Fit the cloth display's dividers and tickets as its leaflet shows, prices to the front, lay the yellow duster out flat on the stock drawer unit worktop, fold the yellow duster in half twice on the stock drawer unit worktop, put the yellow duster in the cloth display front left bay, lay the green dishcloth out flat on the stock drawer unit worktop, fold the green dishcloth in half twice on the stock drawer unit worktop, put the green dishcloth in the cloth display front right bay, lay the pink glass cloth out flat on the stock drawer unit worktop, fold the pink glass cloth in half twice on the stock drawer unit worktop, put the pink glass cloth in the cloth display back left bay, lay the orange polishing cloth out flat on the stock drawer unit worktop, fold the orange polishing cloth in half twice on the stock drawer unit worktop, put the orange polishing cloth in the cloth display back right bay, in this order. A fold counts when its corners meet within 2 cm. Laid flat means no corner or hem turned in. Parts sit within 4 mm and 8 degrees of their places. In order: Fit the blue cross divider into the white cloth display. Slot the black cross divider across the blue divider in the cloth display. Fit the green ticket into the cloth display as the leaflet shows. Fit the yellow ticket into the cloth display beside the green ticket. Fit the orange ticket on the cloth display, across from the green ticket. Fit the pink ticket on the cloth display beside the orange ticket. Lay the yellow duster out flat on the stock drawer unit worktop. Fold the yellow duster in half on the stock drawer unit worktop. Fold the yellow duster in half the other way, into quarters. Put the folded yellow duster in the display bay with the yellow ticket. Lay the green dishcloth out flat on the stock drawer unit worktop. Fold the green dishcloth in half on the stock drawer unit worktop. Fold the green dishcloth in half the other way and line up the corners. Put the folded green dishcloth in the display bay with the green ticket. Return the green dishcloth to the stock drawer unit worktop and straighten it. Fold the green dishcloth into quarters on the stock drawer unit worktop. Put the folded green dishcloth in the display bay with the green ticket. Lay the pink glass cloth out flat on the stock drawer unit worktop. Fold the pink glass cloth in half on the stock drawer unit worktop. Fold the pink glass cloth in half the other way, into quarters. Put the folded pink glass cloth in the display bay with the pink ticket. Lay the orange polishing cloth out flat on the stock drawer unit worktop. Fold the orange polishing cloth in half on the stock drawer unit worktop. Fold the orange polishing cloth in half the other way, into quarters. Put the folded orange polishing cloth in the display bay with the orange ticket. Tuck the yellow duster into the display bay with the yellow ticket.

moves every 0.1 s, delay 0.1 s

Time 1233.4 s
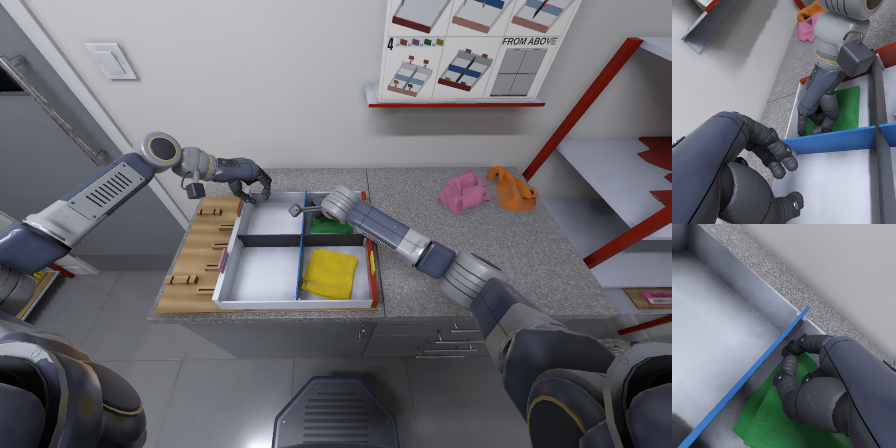C552 R487653372488599502476495597000t533578594i529610621m505540564r491538558l478538554e564608300 L448618364514598510417517447019t515470624i524436625m506436625r490460566l479461560e384574278 E500552

R501500499
R501500500
R502500502
R502500503
R502500502
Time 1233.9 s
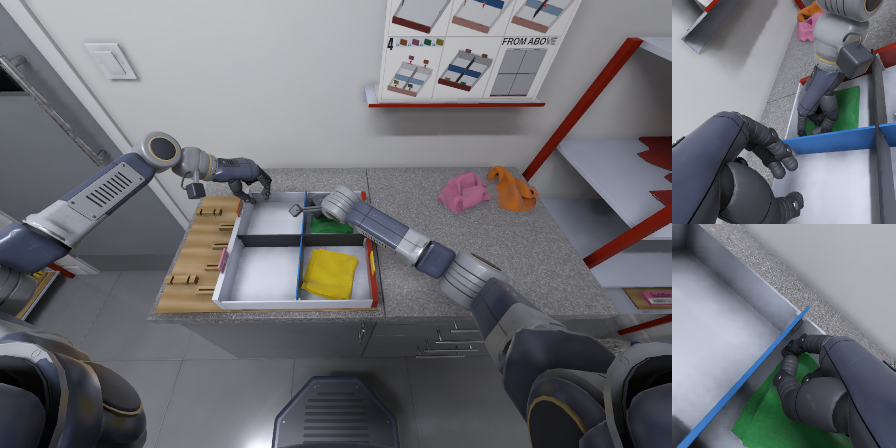C552 R487654373488599502476495597000t533578594i529610621m505540564r491538558l478538554e564607300 L448618364514598510417517447019t515470624i524436625m506436625r490460566l479461560e384574278 E500552

R502500502
R502500502i499500501
R502500502
R502500502
